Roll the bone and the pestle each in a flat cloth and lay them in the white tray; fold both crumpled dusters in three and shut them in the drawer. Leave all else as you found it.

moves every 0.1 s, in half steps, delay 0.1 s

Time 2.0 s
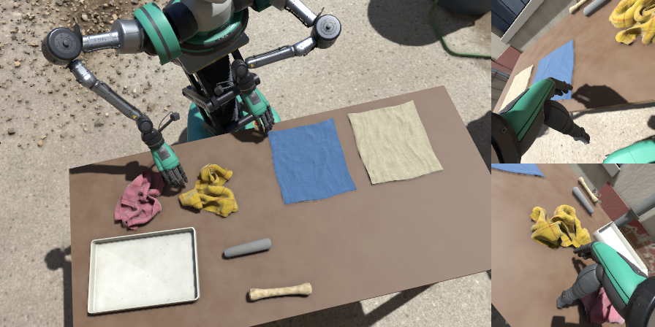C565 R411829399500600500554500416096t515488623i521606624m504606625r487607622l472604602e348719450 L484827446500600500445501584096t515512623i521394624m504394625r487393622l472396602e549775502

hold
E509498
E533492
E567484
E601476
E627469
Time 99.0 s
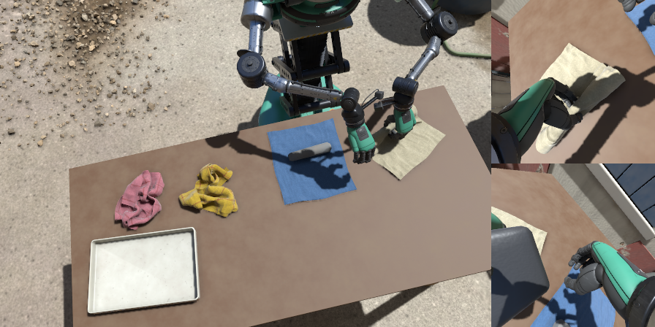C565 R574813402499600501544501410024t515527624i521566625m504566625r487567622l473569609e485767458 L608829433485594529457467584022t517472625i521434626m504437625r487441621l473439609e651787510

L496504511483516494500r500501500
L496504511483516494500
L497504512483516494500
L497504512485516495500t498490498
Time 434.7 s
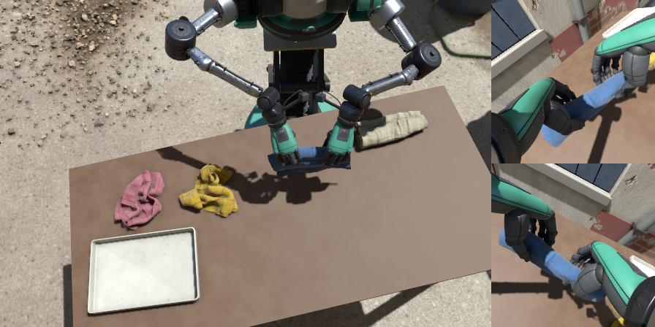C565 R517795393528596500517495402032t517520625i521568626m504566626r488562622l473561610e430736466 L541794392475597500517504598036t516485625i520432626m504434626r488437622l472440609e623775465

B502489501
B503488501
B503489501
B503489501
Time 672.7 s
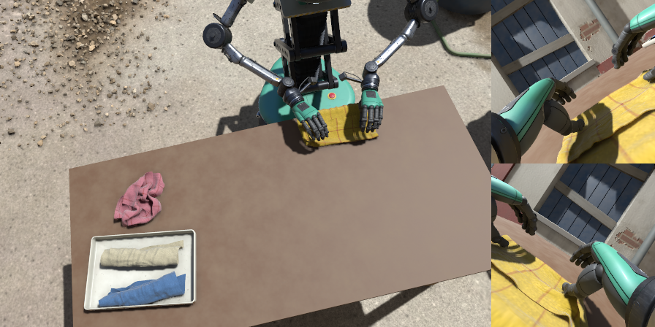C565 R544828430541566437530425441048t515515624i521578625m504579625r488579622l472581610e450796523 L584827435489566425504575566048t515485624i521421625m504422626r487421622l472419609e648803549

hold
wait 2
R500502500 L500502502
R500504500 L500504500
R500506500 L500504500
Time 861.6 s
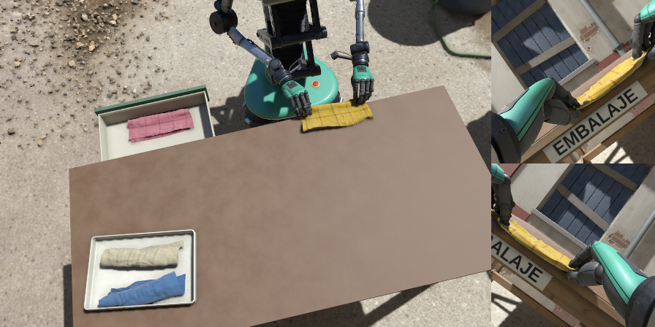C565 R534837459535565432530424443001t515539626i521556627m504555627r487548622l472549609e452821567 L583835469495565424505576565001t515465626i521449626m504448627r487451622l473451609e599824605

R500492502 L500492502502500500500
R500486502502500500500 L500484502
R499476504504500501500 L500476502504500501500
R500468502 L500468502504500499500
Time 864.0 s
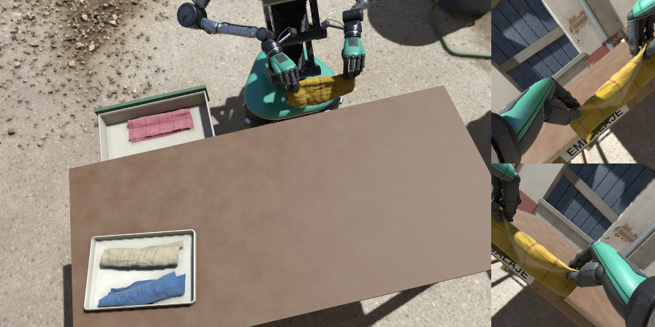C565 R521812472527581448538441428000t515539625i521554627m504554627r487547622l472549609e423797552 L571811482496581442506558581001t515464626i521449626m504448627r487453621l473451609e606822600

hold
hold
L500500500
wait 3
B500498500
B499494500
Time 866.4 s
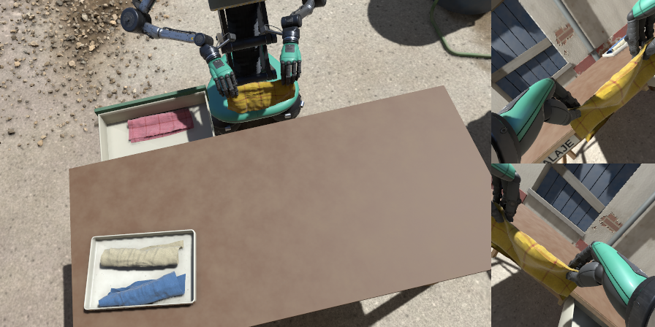C565 R461813469527581448537442428000t515539625i521554627m504554627r487547622l472549609e366797550 L510811478496581442506558581001t515464626i521449626m504448627r487453621l473451609e550822596

B491438500
B490437499
B490437499
B491436499
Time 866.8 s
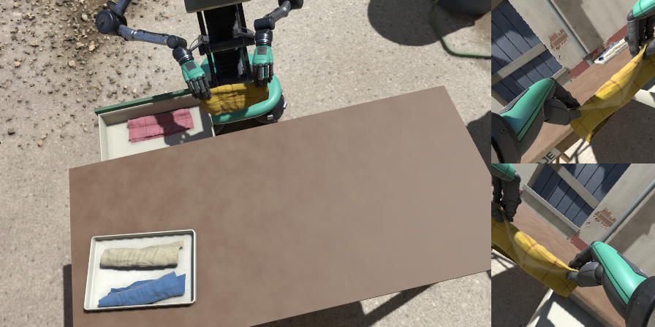C565 R436813467527581448537442428000t515539625i521554627m504554627r487547622l472549609e341797549 L485811477496581442506558581001t515464626i521449626m504448627r487453621l473451609e524822595

B491437500
B491438500
B491440499
B491441499
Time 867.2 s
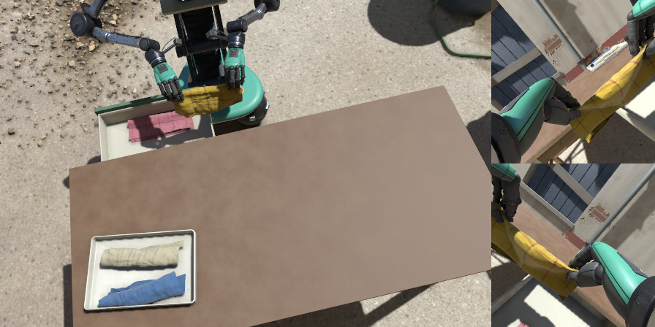C565 R410813466527581448537441428000t515539625i521554627m504554627r487547622l472549609e315797547 L459811476496581442506558581001t515464626i521449626m504448627r487453621l473451609e498822594

B491443499
B492446500
B492449500
B493451500
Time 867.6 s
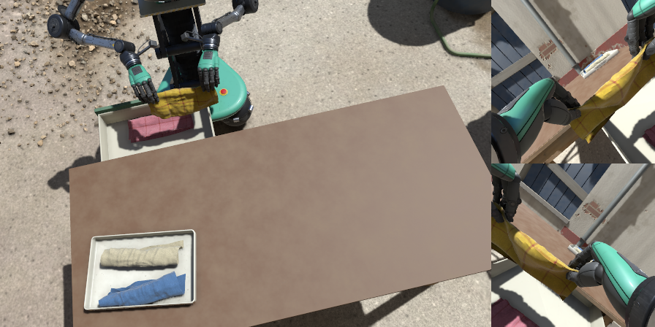C565 R386812465527581448537441428000t515539625i521554627m504554627r487547622l472549609e291797547 L436811475496581442507558581001t515464626i521449626m504448627r487453621l473451609e475822592

B493454499
B494458499
B494462499
B495466500
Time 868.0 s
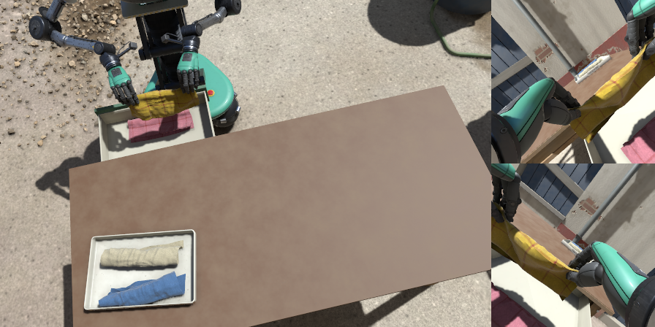C565 R368813464527581448537441428000t515539625i521554627m504554627r487547622l472549609e272797546 L417811473495581442507558581001t515464626i521449626m504448627r487453621l473451609e456822591

B495470500
B496474500
B497479500
B498484500
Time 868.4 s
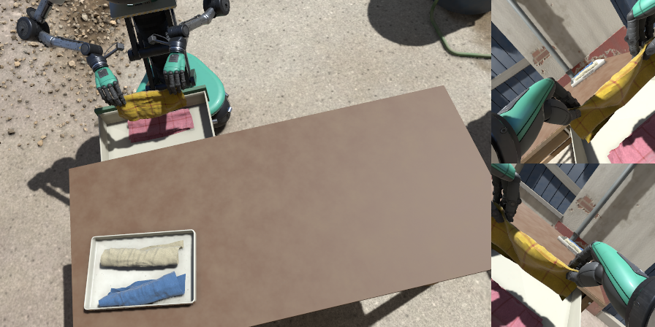C565 R356812464527581448537441428000t515539625i521554627m504554627r487547622l472549609e260797546 L405811473495581442507558581001t515464626i521449626m504448627r487453621l473451609e443822591

B498488500
B499493500
hold
hold
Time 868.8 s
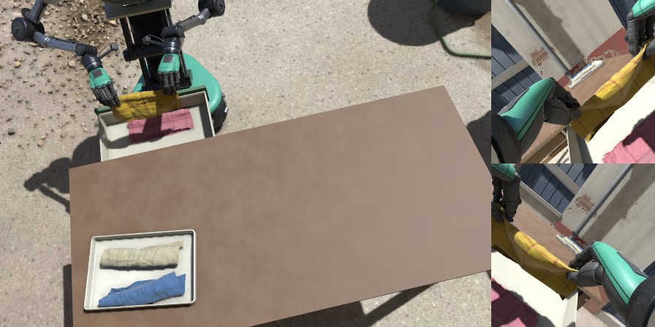C565 R352813464527581448537441428000t515539625i521554627m504554627r487547622l472549609e254797545 L401811473495581442507558581001t515464626i521449626m504448627r487453621l473451609e438822591

hold
hold
hold
hold
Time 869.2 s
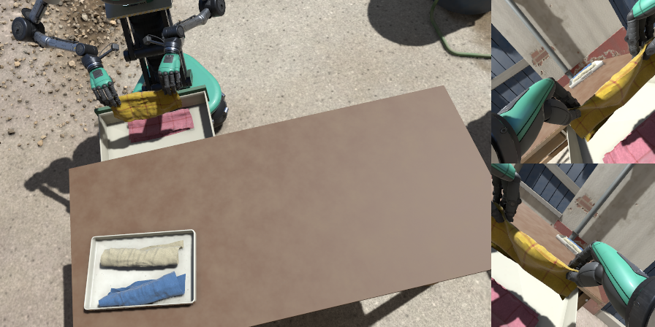C565 R352813464527581448537442428000t515539625i521554627m504554627r487547622l472549609e254797545 L401811473495581442507558581001t515464626i521449626m504448627r487453621l473451609e438822591

hold
hold
hold
hold
R501500496 L501500496
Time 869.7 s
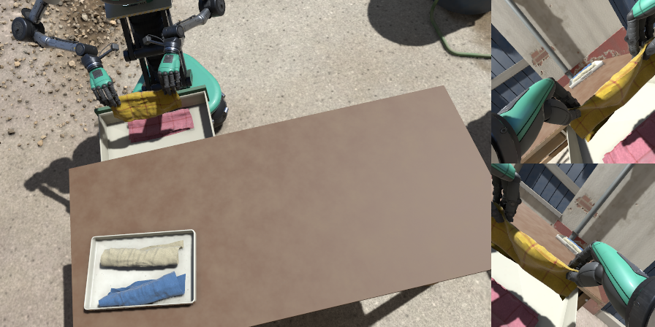C565 R352813464527581448537441428000t515539625i521554627m504554627r487547622l472549609e254797545 L401811473495581442507558581001t515464626i521449626m504448627r487453621l473451609e438822591

R502502490 L502502490
R504504480 L504504480
R506506471 L506506471498500500500
R508508459498500500500 L508508461
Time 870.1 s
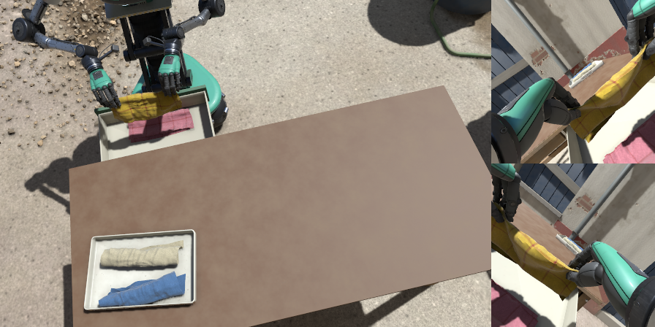C565 R352813462527581448537442428000t515539625i521554627m504554627r487547622l472549609e255798544 L402812471495581442507558581001t515464626i521449626m504448627r487453621l473451609e438822589

R511510453 L509510455
R511510453498500498500 L509512453498500502500
R511512455 L509514455
R508516459498500500500 L508516459496498499500
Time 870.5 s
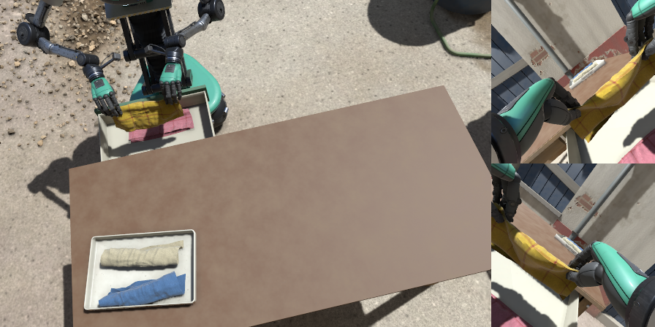C565 R354815453527581447537441428000t515539625i521554627m504554627r487547622l472549609e260800540 L403814462495581441507559580001t515464626i521449626m504448627r487453621l473451609e438821583

R507518463496500499500 L507518463
R506524467 L506524469498498500500
R508528471498502500500 L507530473498498500500
R507530475498504500500 L507532475498496502500
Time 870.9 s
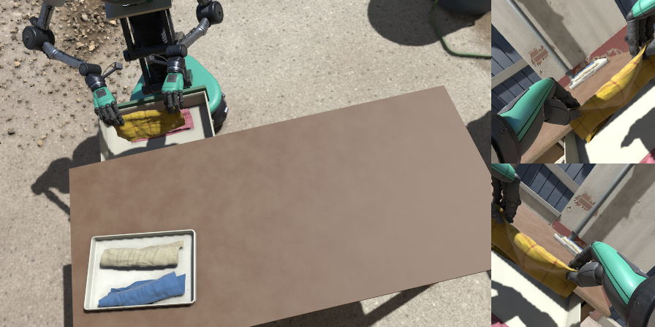C565 R356819445528580446536439429000t515539625i521554627m504554627r487547622l472549609e265803538 L405818454496580440506560580001t515464626i521449626m504448627r487453621l473451609e436821578

R507532477 L507530475
R505532476 L505530476
R505530476500502500500 L504530478498498500500
R506528479e520508494 L504530480
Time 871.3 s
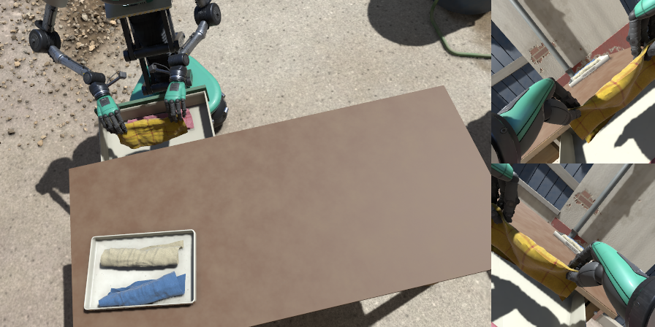C565 R357825440527579445535439429000t515539625i521554627m504554627r487547622l472549609e270806537 L406824449496579439504561579001t515464626i521449626m504448627r487453621l473451609e434821576

R503526482500502500500e516506493 L504526480500498500500
R503526482 L503526482
R503526482 L503526482502500498500
R503526482502500500500 L503526484
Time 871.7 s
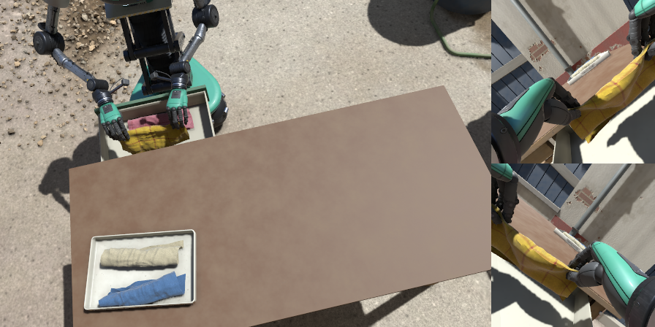C565 R358831436526579445534439429000t515539625i521554627m504554627r487547622l472549609e273808536 L407830445497579439503561579001t515464626i521449626m504448627r487453621l473451609e432821574

R503526486 L503526486502500500500
R502526488502500500500 L502526490502500500500
R502526492502500500500 L502526492502500500500
R501526494504500503500 L501526494504500499500e503496493
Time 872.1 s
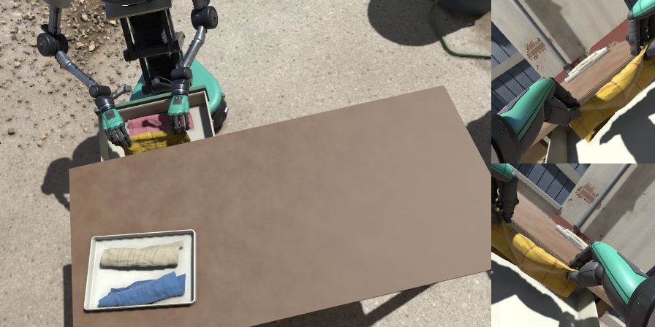C565 R359837433526580446534440428000t515539625i521554627m504554627r487547622l472549609e277809535 L408835442497580440504560580001t515464626i521449626m504448627r487453621l473451609e431821572

R501526496 L501526496e508496491
R501522496 L501522496e510494492
R500518498502500500500 L500522498502500500500e509496496
R500512498 L500512498502500500500
